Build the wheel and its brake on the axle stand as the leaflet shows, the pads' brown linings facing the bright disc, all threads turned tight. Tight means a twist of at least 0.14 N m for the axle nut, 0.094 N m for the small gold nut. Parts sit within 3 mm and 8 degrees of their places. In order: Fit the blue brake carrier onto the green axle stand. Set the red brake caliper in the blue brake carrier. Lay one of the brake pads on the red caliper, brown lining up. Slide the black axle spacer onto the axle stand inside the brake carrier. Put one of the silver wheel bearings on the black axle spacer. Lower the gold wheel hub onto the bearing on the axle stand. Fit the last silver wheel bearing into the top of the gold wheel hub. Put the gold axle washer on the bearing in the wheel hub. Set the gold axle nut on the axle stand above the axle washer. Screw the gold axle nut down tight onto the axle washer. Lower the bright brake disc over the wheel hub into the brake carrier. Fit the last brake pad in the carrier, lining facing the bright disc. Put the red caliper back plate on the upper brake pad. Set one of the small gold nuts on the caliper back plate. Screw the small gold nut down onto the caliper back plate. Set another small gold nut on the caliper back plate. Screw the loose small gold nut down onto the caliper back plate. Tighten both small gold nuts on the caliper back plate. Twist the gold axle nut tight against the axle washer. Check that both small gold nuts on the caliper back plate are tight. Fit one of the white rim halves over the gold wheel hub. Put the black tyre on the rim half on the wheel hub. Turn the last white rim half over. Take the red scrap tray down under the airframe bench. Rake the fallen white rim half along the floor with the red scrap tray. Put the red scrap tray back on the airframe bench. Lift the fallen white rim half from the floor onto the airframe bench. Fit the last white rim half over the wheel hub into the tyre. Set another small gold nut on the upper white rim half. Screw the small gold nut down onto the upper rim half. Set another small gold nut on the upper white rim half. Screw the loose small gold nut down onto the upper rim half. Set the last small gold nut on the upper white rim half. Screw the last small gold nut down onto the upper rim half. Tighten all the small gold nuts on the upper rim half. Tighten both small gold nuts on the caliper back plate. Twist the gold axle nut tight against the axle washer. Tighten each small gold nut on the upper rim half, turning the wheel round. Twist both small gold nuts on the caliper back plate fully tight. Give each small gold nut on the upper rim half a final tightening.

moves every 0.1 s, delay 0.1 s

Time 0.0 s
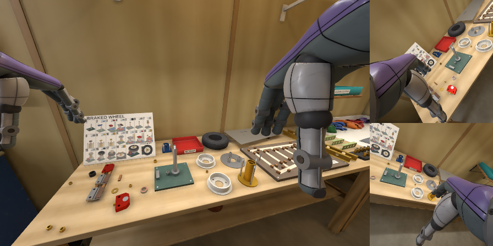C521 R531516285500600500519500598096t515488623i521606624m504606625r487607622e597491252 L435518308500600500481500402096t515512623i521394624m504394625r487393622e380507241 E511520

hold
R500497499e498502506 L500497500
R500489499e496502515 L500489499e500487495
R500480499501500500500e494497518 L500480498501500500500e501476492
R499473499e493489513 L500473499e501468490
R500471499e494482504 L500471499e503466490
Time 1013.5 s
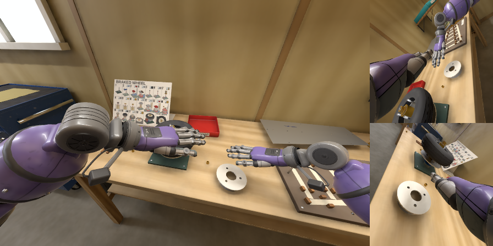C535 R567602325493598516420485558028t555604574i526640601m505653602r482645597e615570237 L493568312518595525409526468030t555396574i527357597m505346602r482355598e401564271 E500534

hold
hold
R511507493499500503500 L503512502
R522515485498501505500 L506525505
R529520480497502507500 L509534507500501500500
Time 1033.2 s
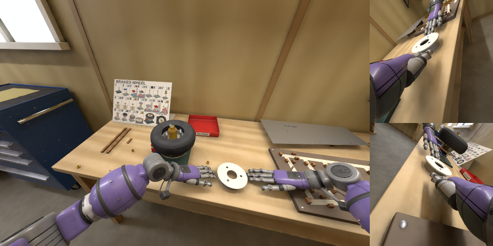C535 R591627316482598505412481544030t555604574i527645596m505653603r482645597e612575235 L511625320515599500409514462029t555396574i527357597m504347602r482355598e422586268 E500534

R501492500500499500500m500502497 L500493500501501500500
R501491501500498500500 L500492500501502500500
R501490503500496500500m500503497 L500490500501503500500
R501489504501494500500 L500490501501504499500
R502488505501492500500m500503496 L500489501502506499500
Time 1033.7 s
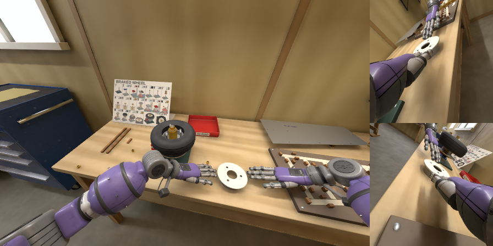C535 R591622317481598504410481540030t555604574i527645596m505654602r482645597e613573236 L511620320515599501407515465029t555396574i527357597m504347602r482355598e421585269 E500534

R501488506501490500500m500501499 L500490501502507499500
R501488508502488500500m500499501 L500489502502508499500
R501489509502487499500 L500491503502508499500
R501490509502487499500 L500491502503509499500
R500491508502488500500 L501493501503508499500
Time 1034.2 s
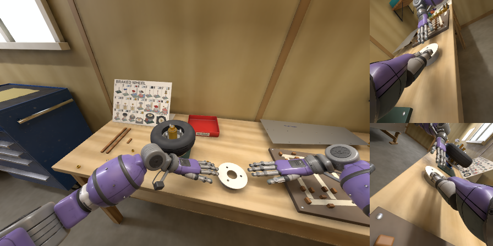C535 R592616321481598504404481521030t555604574i527645596m505654602r482645597e612571245 L511615321517598502404518479029t555396574i527357597m504347602r482355598e421582272 E500534

R499493507502489500500 L501494502502507500500
R499494507501491499500 L501496501501506500500e501494506
R499496505501494499500 L501497501501505500500e500495505
R500497503500496500500 L500498501
R501499501500498500500
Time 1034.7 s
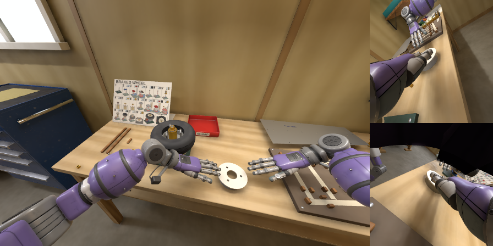C535 R592613324481598504402481504030t555604574i527645596m505654602r482645597e609570254 L511613322518598504402519490029t555396574i527357597m504347602r482355598e421580275 E500534

hold
hold
Lm500503503
Lm500509509
Lm499509509
Lm499509508
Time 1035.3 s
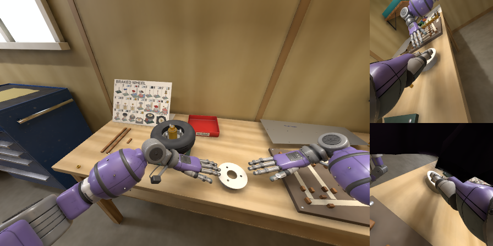C535 R592613324481598503402481503030t555604574i527645596m505654602r482645597e609569255 L511613322518598504402518490028t555396574i527357597m504350606r482355598e421579275 E500534

Lm499510508
Lm498510507
Lm497510507
Lm499511506
Lm502511506
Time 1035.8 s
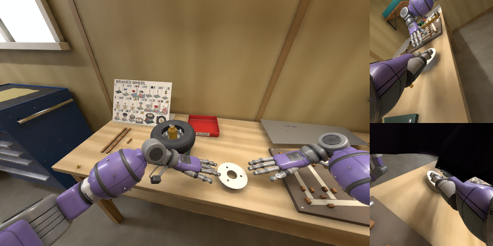C535 R592613324481598503402481503030t555604574i527645596m505654602r482645597e609569255 L511613321518598504402518490020t555396574i527357597m502366619r482355598e421580275 E500534

Lm503511505
Lm502511505
Lm501511504
Ri500499501m500495505 Lm500512503
Rm499489511 Lm500512503
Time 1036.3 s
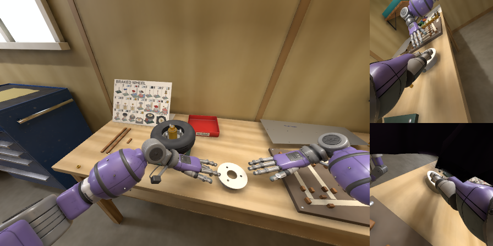C535 R592613324481598503402481503030t555604574i527645596m505654602r482645597e609569255 L511613321518598504402518490010t555396574i527357597m504385627r482355598e421580275 E500534

Rm499489510 Lm500512502
Rm499489509 Lm500512502
Rm499488509 Lm500512501
Rm497488508 Lm500512501
Rm498487507 Lm500512500
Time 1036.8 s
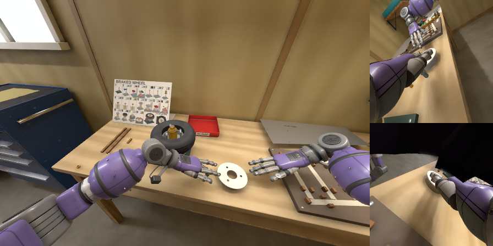C535 R592613324481598503402481503020t555604574i526642599m503637617r482645597e609569255 L511613321518598504402518490000t555396574i527357597m504404631r482355598e421580275 E500534

Rm500487507 Lm500512499
Rm502487506 Lm500512499
Rm502486505 Lm500511498
Rm501486504 Lm500511498
Rm501486503 Lm500511497
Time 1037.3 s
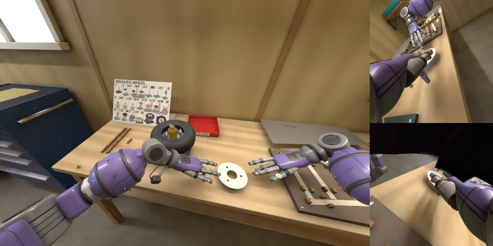C535 R592613324481598503402481503010t555604574i526642599m503615628r482645597e609569255 L511613321518598504402518490000t555396574i527357597m504424630r482355598e421580275 E500534

Rm501486503 Lm500511497
R500501500m500486502 Lm500511496
Rm500486501 L500501500m501510496
Rm500486500e498494500 Lm501510495e501495497
R500501500m500486499e496490501 L500502500m500510495e502491495
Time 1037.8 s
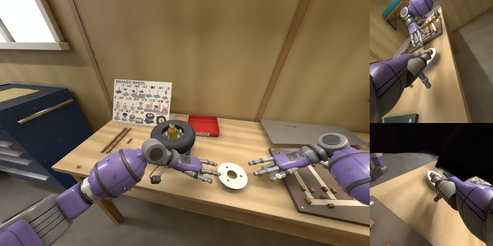C535 R592613324481598503402481503000t555604574i526642599m504592632r482645597e609569255 L511613322518598504402518490000t555396574i527357597m504442624r482355598e421580275 E500534

R500501500m500486499e494487502 Lm500509495e503487494
R499503499m500486498e492487503 L500503499m500509494e504487493
Rm501487497e491483504 Lm500509494e505483492
Rm501487496e489481506 Lm500508493e506482492
Rm500487496e488479508 Lm500508493e507481492
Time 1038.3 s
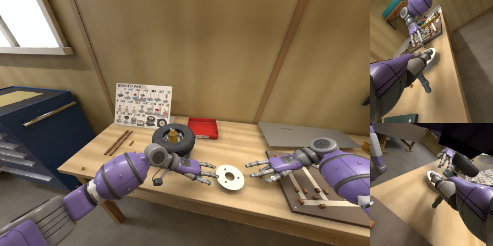C535 R592622327481598503402481503000t555604574i526642599m504569630r482645597e605571260 L511622325518598504402519490000t555396574i527357597m505457615r482355598e423582275 E500534

Rm500488495e486478509 Lm500508493e508482492
R500500500m500488494e486477511 L500500500m500507493e508482492
R500500500m500488494e486478511 L500500499m500507492e508484493
R500499500m500489493e488481511 L500500500m500506492e506488495
Rm500489492e491486508 L500499501m501505493e504491497
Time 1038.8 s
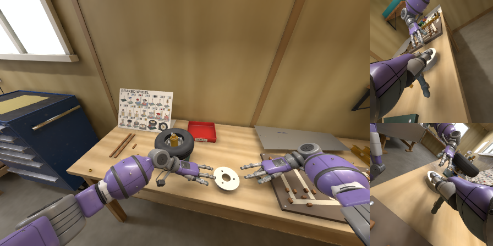C535 R592634333481598503402481503000t555604574i526642599m505549621r482645597e598571271 L511633331518598504402519490000t555396574i527357597m505469604r482355598e427584278 E500534

Rm501490492 Lm501503494e502496498
Rm500491491 Lm500501496
Rm500491491 Lm500500496
Rm500492491 L500498500m500500497
Rm500493491 Lm500500496
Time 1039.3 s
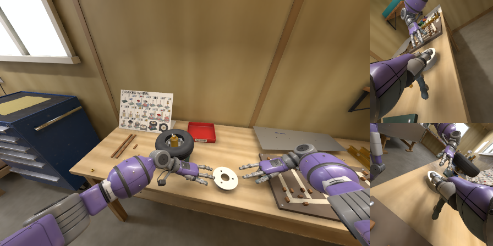C535 R592636335481598503402481503000t555604574i526642599m505533607r482645597e596570275 L511636332518598503402519490000t555396574i527357597m505474594r482355598e428584279 E500534

Rm500496493 Lm500500496
R500499500m500498495 L499499500
R499499498m500499496 L498499499m500500497 B502499500
R498499497m500500496 L497500497m500499497 B503497501
R497500496m500500496 L497500495500501500500m500499497 B505496501
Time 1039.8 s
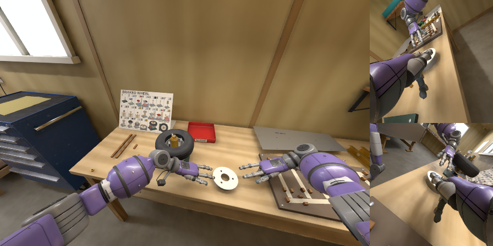C535 R592636335481598503402481503000t555604574i526642599m505526597r482645597e597571274 L511635332518598504402519490000t555396574i527357597m506474589r482355598e428584279 E500534

R496501494m500500496 L497500494m500499497 B506495501
R495500492m500500496 L495500493m500499497 B508494501
R494499490500501500500m500500496 L493500492m500499497 B509493501
R493500489m500501496 L493500490m500499497 B510492501
R493500488m500501496 L493500490m500499497 B511491502
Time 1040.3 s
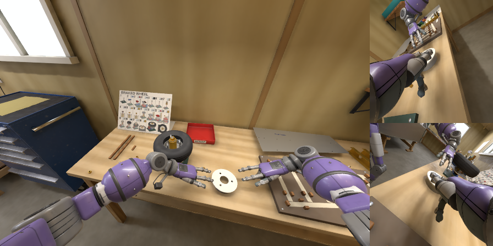C535 R589636331482598503402481504000t555604574i526642599m505526590r482645597e600575267 L509636329518598504402519491000t555396574i527357597m506472583r482355598e425585276 E500534

R492500488m500501496 L493500489m500499497 B512490502
R492500488m500501496 L492499488500501499500m500499497 B512490502
R491500487m500501496 L491500488m500499497 B512490502
R491499486m500501496 L490500488m500499497 B513490502
R491500485500501501500m500501496 L491500487m500499497 B513490502
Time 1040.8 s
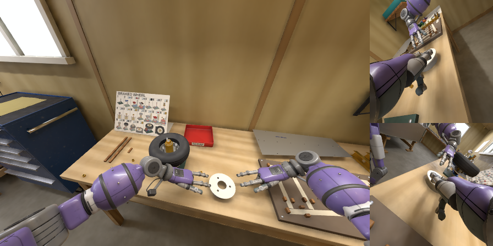C535 R585636325482598503402482504000t555604574i526643599m505528583r482645597e604578257 L504636323519598504402519492000t555396574i527357597m506471578r482355598e418585272 E500534

R491501486m500501496 L491500488m500499497 B513489502
R491500487m500502497 L492500488500501500500m500498497 B513489502
R491499487m500502497 L491500487 B513490502
R492500488m500502497 L492500489m500498498 B512491502
R492500488500501500500m500502497 L491500489m500498497 B511491501
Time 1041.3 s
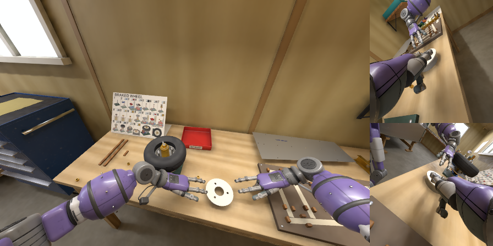C535 R580636317481598503402481505000t555604574i526643598m505530577r482645597e606579248 L500636316519598504402519493000t555396574i527357597m506468573r482355598e412584267 E500534

R493500489m500502497 L493500490 B510492501
R494500490m500502497 L494499491m500498497 B510493501
R494500492m500502497 L495500493 B508494502
R494500493m500502497 L494500494m500498498 B507494501
R496499494m500502497 L496500494500501500500m500498498 B505495501
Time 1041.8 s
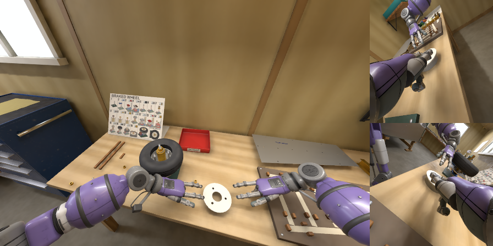C535 R577636312481598504402481506000t555604574i526643598m505533571r482645597e608579241 L496636311519598504402519493000t555396574i527357597m506465569r482355598e408584263 E500534

R498499495m500502497 L498499496m500498498 B504497500
Rm500502497 L498500498m500498498 B502498500
R499500499m500503497 Lm500498498
Lm500498498
Rm500503498 Lm500498498
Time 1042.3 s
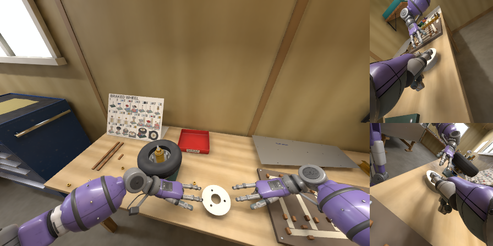C535 R576636310481598504402481506000t555604574i526643598m505537566r482645597e609579239 L495636310519598503402519494000t555396574i527357597m506462566r482355598e407583262 E500534

Rm500502498
hold
hold
Le498495504
Le494487511
Le491480516
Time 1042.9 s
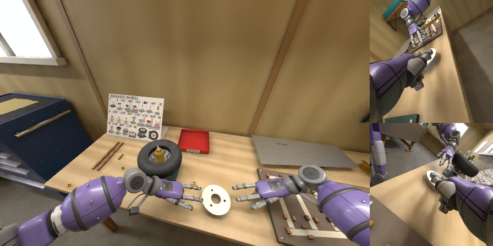C535 R576636310481598504402481506000t555604574i526643598m505540564r482645597e609579240 L495636310519598503402519494000t555396574i527357597m506460564r482355598e406583262 E500534

Le492478517
Le493477517
Le495478517
Le497478517
Le498478517
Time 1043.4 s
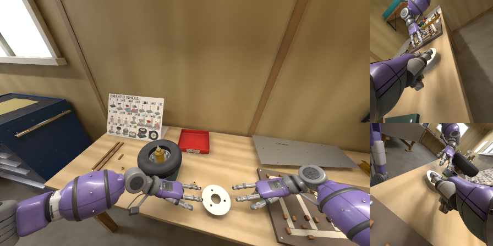C535 R576636310481598504402481506000t555604574i526643598m505540564r482645597e609579239 L495636310519598504402519494000t555396574i527357597m506460564r482355598e403572271 E500534

Le500478516
Le501482514
hold
hold
hold
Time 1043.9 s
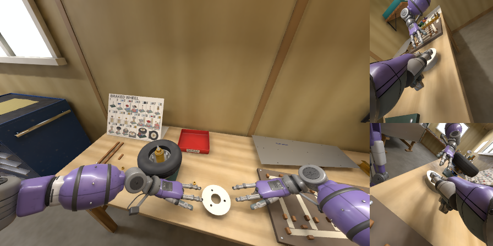C535 R576636310481598504402481506000t555604574i526643598m505540564r482645597e609579239 L495636310519598503402519494000t555396574i527357597m506460564r482355598e402562278 E500534

hold
Re506492502
Re512483504
Re514478506
Re512479506
Re511480507
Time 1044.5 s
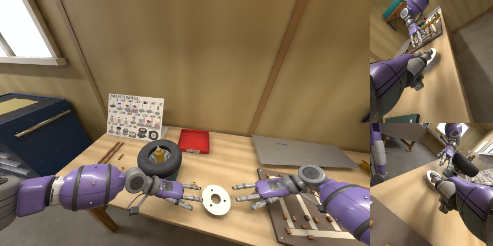C535 R575636310481598503402481506000t555604574i526643598m505540564r482645597e613574241 L495636310519598503402519494000t555396574i527357597m506460564r482355598e402562278 E500534

Re510481507
Re508483507
Re506485507
hold
hold
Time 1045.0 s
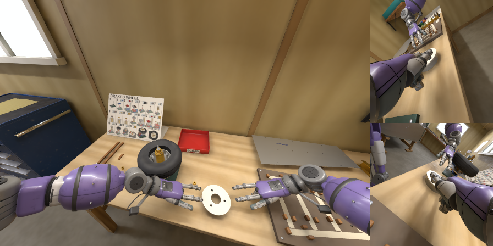C535 R576636310481598504402481506000t555604574i526643598m505540564r482645597e618564244 L495635310519598503402519494000t555396574i527357597m506460564r482355598e402562278 E500534

hold
R500502500 L500502500
R500504499 L500504500
R499507499500500499500 L500507500500500501500
R499510499 L500510500500501502500
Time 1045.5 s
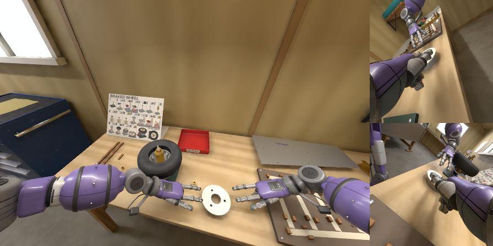C535 R576637310481598504402481506000t555604574i526643598m505540564r482645597e618564245 L495637310519598503402519494000t555396574i527357597m506460564r482355598e403563278 E500534

R499513499500501498500 L500514500
R499515498500501498500 L500515501500501502500
R498515498500500498500 L500515501500501502500
R498515499500500498500 L500515501500501502500
R499514499 L500515500500501502500
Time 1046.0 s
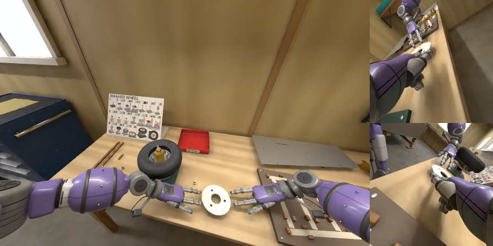C535 R575644309484599504401484507000t555604574i526643598m505540564r482645597e616567245 L494644310516599503401516495000t555396574i527357597m506460564r482355598e405566278 E500534

R500511499500501499500 L499512501500500502500e506502503
R500508499 L499508500
R499505499500500499500 L501505501
R497503499500500499500 L503503500
R494501500 L505501500
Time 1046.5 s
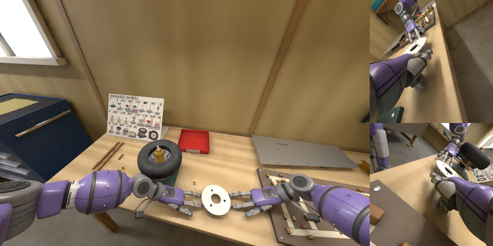C535 R575649309486599504401486507000t555604574i526643598m505540564r482645597e614570246 L494649310514599503401514496000t555396574i527357597m506460564r482355598e408568279 E500534

R493500500 L506500500
R493500500 L507500501
R495500501 L506500500
R496500501 L504500500
R497500500 L503500500
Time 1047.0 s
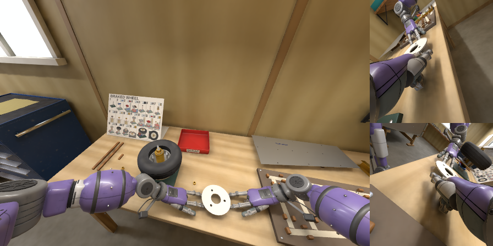C535 R572649309486599504401486508000t555604574i526643598m505540564r482645597e614570246 L497649310514599503401514496000t555396574i527357597m506460564r482355598e410569280 E500534

R498500500
L501500500
R499500500
Li499500501
Li499501501
Li499500500
Li500499498
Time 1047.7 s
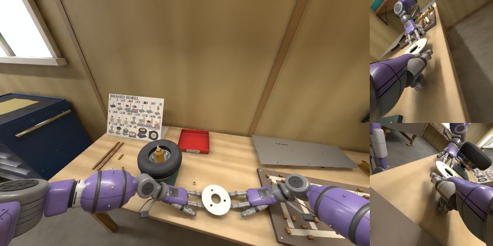C535 R571649309486599504401486508000t555604574i527642599m505540564r482644598e614570246 L498649310514599503401514496000t555396574i526358599m506460564r482356598e410569281 E500534

R500499500 L500499500i500498497
R500498500500500501500 L501498500500500499500i501497496
R499497500500500502500 L501497500i501496496
R499497500500500503500 L501497500500500498500i500498498
R499496500500499503500 L501495501500500497500
R499495500500499503500 L501495501500500497500i498499499
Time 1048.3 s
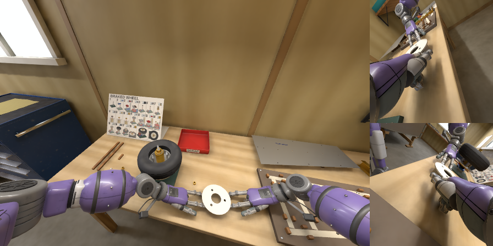C535 R571648309484599504402484508000t555604574i527642599m505540564r482644599e614570246 L498648310515599503401515496000t555396574i528356596m506460564r482356598e410569280 E500534

R499495501501500503500e502497501 L501495500500500497500
R499496500501500503500 L502496500500500497500i497499498
R499495500500500503500 L502496500500500497500i497497496
R499496500 L502496500500500497500i498497496
R499497500500500502500 L502497500
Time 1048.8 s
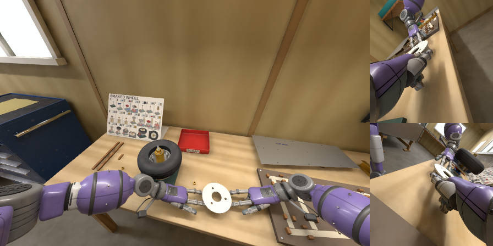C535 R570645309478598504403478508000t555604574i527642599m505540564r482643600e614569245 L499646310521598503402521496000t555396574i526357597m506460564r481356598e408570278 E500534

R499498500 L501498500500500498500i500497496
Ri500502497 L501498500i502497496
R499499500500499500500 Li503498496
Li503499498
Li502500499
